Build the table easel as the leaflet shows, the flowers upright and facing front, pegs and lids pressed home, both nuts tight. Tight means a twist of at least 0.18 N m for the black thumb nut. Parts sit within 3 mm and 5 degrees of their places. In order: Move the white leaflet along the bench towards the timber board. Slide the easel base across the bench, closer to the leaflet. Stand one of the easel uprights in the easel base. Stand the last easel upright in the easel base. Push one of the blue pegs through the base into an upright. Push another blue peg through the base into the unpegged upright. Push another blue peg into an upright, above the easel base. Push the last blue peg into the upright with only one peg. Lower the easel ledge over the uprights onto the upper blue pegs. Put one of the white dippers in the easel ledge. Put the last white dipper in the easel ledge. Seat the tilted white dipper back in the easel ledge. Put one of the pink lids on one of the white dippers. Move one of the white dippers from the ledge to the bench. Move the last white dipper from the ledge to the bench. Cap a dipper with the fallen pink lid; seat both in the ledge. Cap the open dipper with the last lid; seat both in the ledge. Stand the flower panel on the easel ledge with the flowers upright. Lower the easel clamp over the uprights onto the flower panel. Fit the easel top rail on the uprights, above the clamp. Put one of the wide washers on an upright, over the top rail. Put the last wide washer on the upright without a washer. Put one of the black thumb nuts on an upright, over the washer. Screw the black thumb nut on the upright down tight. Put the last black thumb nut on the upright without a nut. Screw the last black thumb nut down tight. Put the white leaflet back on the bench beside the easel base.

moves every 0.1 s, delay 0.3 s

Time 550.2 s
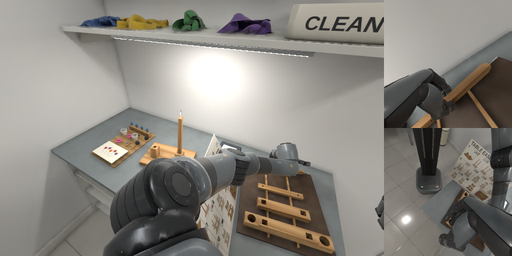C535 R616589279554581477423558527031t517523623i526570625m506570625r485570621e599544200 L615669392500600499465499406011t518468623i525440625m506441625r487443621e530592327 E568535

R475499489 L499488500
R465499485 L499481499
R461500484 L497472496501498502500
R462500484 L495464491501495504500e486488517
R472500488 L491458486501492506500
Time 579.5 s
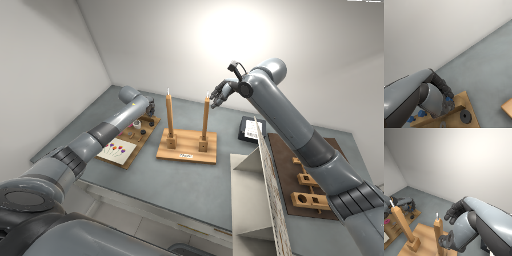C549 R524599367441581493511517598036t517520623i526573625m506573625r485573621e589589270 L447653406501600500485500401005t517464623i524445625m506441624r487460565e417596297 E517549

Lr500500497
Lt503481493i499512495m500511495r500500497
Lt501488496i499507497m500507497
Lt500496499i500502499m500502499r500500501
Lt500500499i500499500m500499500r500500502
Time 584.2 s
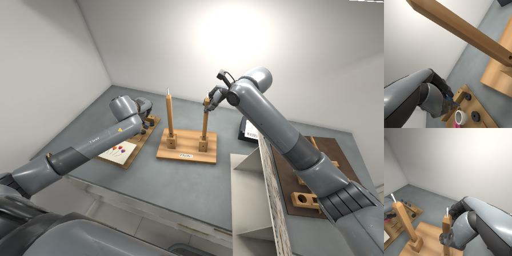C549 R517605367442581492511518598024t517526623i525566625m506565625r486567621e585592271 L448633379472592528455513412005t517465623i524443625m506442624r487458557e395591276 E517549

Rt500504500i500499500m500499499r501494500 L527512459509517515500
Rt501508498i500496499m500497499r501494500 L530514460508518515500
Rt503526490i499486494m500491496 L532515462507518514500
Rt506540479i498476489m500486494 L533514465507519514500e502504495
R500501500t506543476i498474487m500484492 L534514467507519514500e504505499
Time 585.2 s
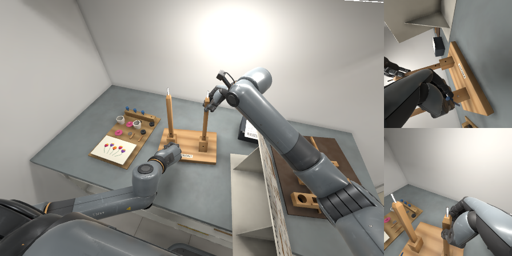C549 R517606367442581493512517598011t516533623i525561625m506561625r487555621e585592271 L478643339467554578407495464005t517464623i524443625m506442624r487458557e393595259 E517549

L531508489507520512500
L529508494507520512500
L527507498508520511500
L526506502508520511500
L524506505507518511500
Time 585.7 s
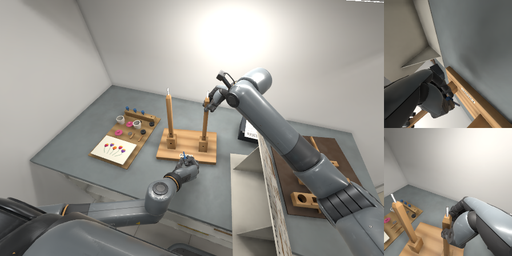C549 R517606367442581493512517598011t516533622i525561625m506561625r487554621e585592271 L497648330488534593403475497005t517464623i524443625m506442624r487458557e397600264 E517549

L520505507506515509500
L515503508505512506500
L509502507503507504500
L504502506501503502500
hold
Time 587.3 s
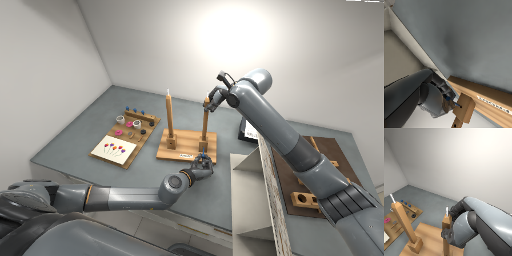C549 R517606367441581493512517598011t517533622i525561625m506561625r487554621e585592271 L514652337515516598415452521005t517464623i524443625m506442624r487458557e406602279 E517549

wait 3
L500501502
L500501503
hold
hold
L499501502
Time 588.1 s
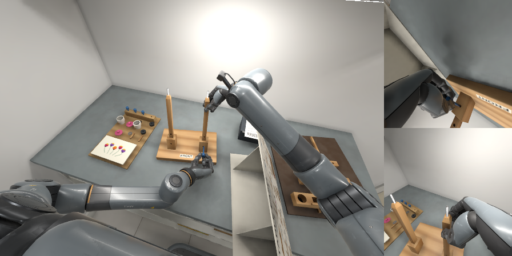C549 R517606367441581493512517598011t517533622i525561625m506561625r487554621e585592271 L514652338515515598415452521005t517465623i524443625m506442624r487458557e406602279 E517549

L498501501
Rt507540478i498471486m500481491 L498500500
hold
hold
hold
hold
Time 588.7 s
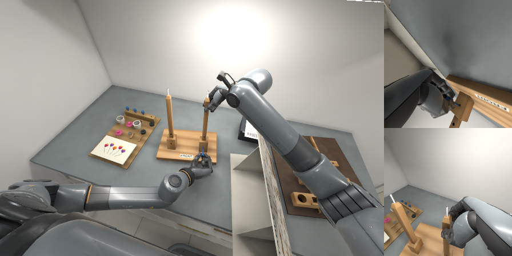C549 R517606367441581493512517598011t517533623i525560625m506561625r487554621e585592271 L513652338515515598415452520005t517465623i524443625m506442624r487458557e406602278 E517549

hold
L500501500
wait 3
L501501500
L501501499
hold
L500501500
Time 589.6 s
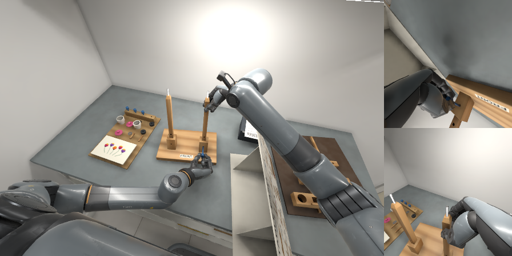C549 R517606367441581493512517598011t517533623i525560625m506561625r487554621e585592271 L513652337515515598415452520005t517465623i524443625m506442624r487458557e406602278 E517549

L501501502
L501502505
L501502506
L500501506
L500501507
L500502508
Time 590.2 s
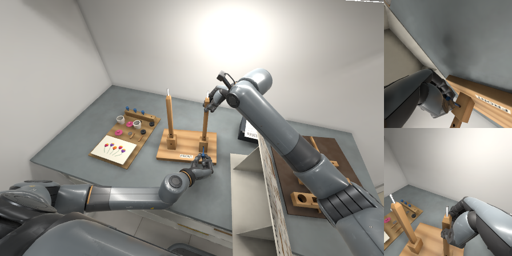C549 R517606367441581493512517598011t517533623i525560625m506561625r487554621e585592271 L514652338515515598415452520005t517465623i524443625m506442624r487458557e406602278 E517549

L500501508
L500501507t502477491i499514494m500513494r500499499
hold
hold
hold
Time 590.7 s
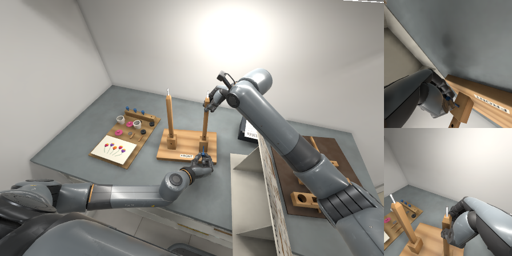C549 R517606367441581493512516598011t517533623i525560625m506561625r487554621e585592271 L514653339515516598415452521005t517464623i524443625m506442624r487458557e407602279 E517549

hold
L500501507t505466483i498519491m500518490r500500501
R499509499 L500501510t507458476i498524488m500522487
L500501513499500500500t507458475m500523486
L500501516498500501500t507458475i498525488m500524486
L500501518498499501500i498525487m500524485r500500499
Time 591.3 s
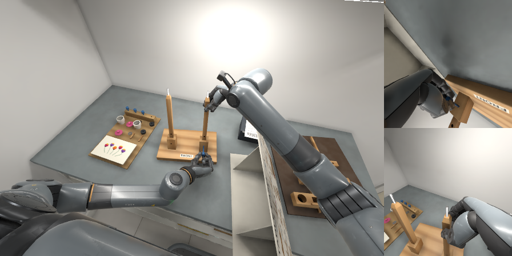C549 R518606367441581494512516598011t517533623i525560625m506561625r487554621e585592271 L514653340515515598415452521005t516464623i524444624m506442624r486457556e407602279 E517549

R499510498 L500501518498499500500
L500501518498499500500
L500501518498499501500
L500501517
L499502516
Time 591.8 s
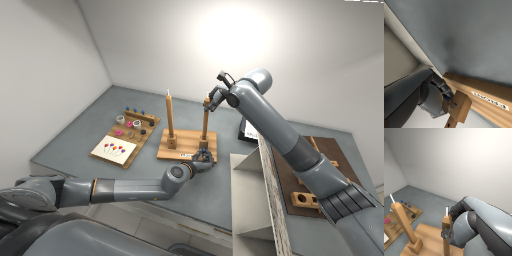C549 R517606368441581494512516598011t517533622i525561625m506561625r487554621e585592271 L515653344515518597415453523004t516463623i524444624m506442624r486457556e408601282 E517549

L500502514
Ri498470484m500481490 L500501513
L499501511
Rt507541476i498472486m500483492 L499501511t508457474i498524488m500523487
hold
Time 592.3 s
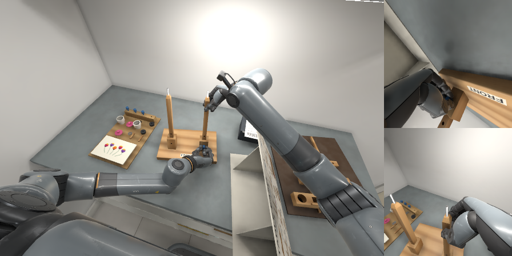C549 R517606368441581494512516598011t517533622i525561625m506561625r487554621e585592271 L515654350515520597415452523004t516463623i524444624m506442624r486457556e410601285 E517549

hold
hold
L499501508t504476490i499513495m500513494
R499510497 L499500505t500501500i500501500m500501500
L499500503i500499500m500499500
L499500502t500501500i500499500m500499500
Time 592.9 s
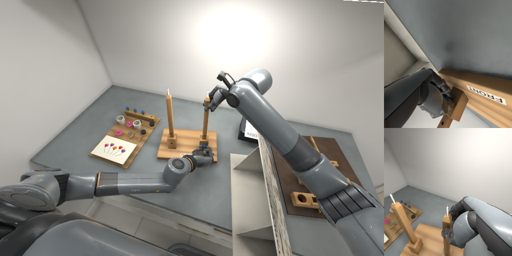C549 R518606368441581494512516598011t517535622i525562625m506563625r487554621e585592271 L515654350515520597415452523004t515463622i524444625m506441625r486457556e410601286 E517549

L499500502500500500500t500501499i500499499m500498499
L499500503t500503500i500498500m500498500
Lt500509500i501491499m500492499r500501504
Lt501513501i501488499m500489499r500501505
Lt502515502m500493500r500500506
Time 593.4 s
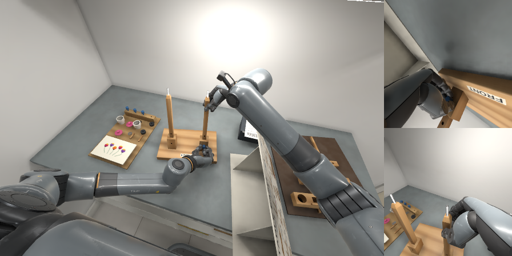C549 R517606368441581494512516598011t517534622i525562625m506563625r487554621e585592270 L515654350515520597415452523008t515465622i525441625m506439625r486457556e410601285 E517549

L499500503t502514502i500496500m500498500r500501505
Lt501511502i500501501m500502501r500501505
Lt500504501m500502500r500502504
Lt499496500
L499500499t499493500
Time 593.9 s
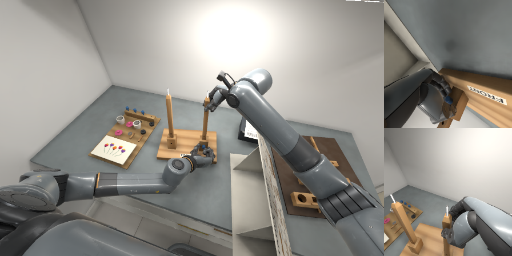C549 R517606367441581494512516598011t517534622i525562625m506562625r487554621e585592271 L515654350515520597415452523031t517477623i526429624m506429625r487458563e410601285 E517549

L499499495
L500499490
L502499487
L507502491
L512505495
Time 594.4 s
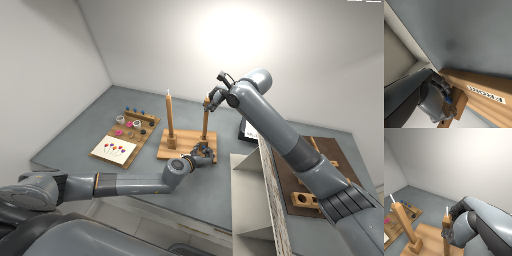C549 R517606367441581494512516598011t517534622i525561625m506562625r487554621e585592270 L514653349515520597415452523029t517477624i526431625m506431625r487460566e409600285 E517549

L514506499
L512506502
L507504505
L503502509t500497499
L502502512
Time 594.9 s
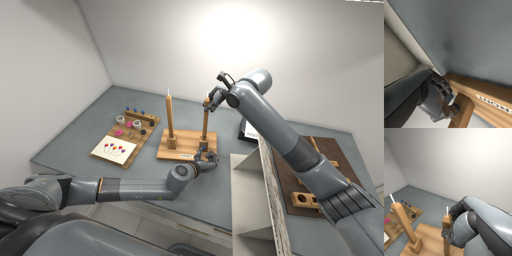C549 R517606367441581494512516598011t517534622i525561625m506562625r487554621e585593271 L519654344515520597415452523028t517476624i526431625m506431625r487460566e412603284 E517549

L501503513t501495499
L501502512
L501502510t502494499
L500501505t502493499
L499500499e497496503
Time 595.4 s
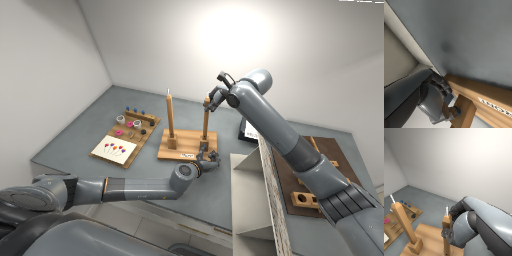C549 R518606368441581494512516598011t517535622i525562625m506563625r487554621e585592271 L521656346514520597415452522031t515479624i526431625m506431625r487460566e414605285 E517549

L500500496t503493500
L500500495
L500500495t502493500
Lt500499500
L500501501t499503500
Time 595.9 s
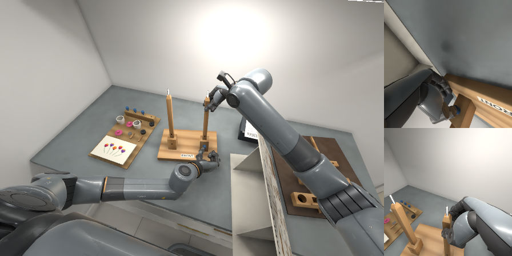C549 R517606367441581494512516598011t516534622i525561625m506563625r487554621e585592270 L520655345514520597415452522029t517477623i526431625m506431625r487460566e414604285 E517549

hold
Lt499503500
hold
R499509499 L500500498
R499507499 L499499494
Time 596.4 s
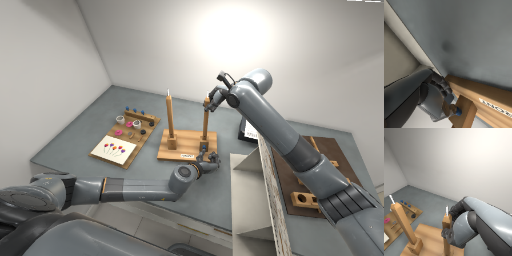C549 R517606367441581494512516598011t516534622i525561625m506562625r487554621e585592270 L520655344515520597415452523027t518474623i526431625m506431625r487460566e413604284 E517549

R499505500 L496497490499499499500
R499503500t505532485i498478491m500486495 L492494488498497497500t500501500i500499500m500499500
R500502500t502512497i499492498m500495499 L483490491496492495500
R500501500t500499500i500501500m500501500r500501500 L475487496495488492500
Rr500502500 L467484503494485489500
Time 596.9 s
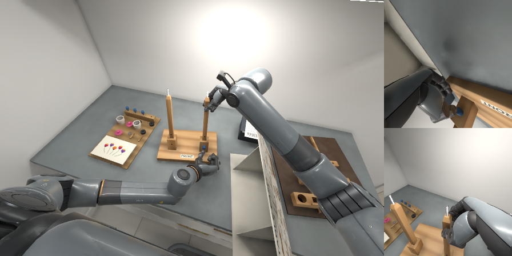C549 R517606367442581493512517598011t516534622i525561625m506562625r487554621e585592270 L519654340514521597414454522028t517475623i526431625m506431625r487460566e412604283 E517549

R499501500t500499499i500502499m500502499r500503500 L462482509492483488500
Ri500502500m500502500r500503500 L459483511491482487500
R500500500t500495500i501505500m500506500r499507500 L458484512492481487500e479485484
R501499500t501489501i501509500m500509500r499512500 L458486512492481487500
R503497500i501507500m500506499 L458487513492481487500
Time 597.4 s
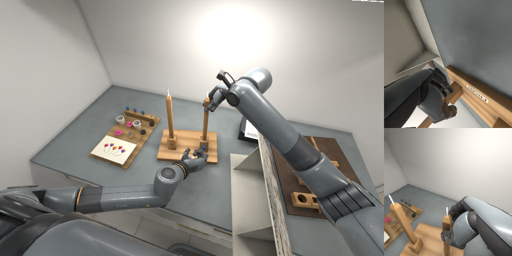C549 R517606367442581492511518598017t516531622i525564625m506565625r487557621e585592271 L502646341494533594404472504029t517476623i526430625m506430625r487460566e402600274 E517549

R506491501t500494501r499510500 L459489513492482488500
R510484501t500499501 L459491514492482488500
R513474502e509487505 L460493516491481487500
R513465502500501500500t500499500i500501500m500501500r500502500 L462495518491481487500
R506457502500502500500t500499500 L465496519491482488500
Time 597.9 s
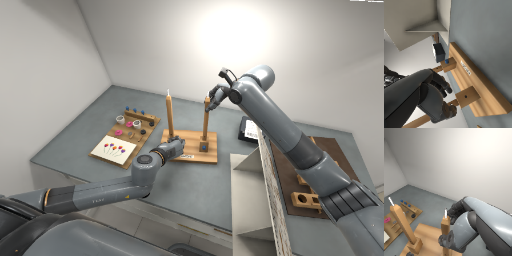C549 R519603367442581492511518598035t517521623i526572625m506572624r485571621e585591271 L478640347473552581404494472029t517476623i526430625m506430625r487460566e391592265 E517549

R495453501500503499500 L467498521491481488500e496492502
R478457498501505499500 L471499524491481487500
R464468497501506498500 L475500527491482487500
R454487498500506498500 L478501529491482487500
R449504500500506498500 L480500533491482487500
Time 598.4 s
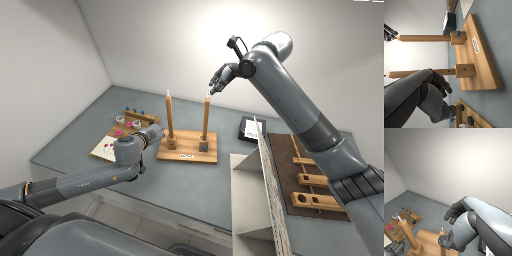C549 R521581368442581495516517597037t517520624i526573625m506573624r485573621e587582276 L458639357464573558420508440029t517476623i526430625m506430625r487460566e387585262 E517549

R452522504500502499500e474500508 L482501536491483487500
R459534507500497500500e485496506 L483501539491483486500
R468540509500493502500e495493504 L482501541491483486500
R477538510500490503500e496495503 L481500543491483485500
R485528508500491503500e494499502 L479500545491483485500
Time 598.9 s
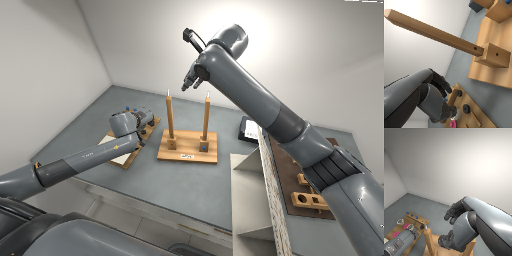C549 R496582369444583499523516596037t517520624i526573625m506573624r485573621e575578284 L447640374470590531447511416029t517476623i526430625m506430625r487460566e390587270 E517549

R491518505500494502500 L477501546491484486500
R496509502500497501500 L477501543492485487500
L479501537494487489500
L485501526496491492500
L491501515498495495500
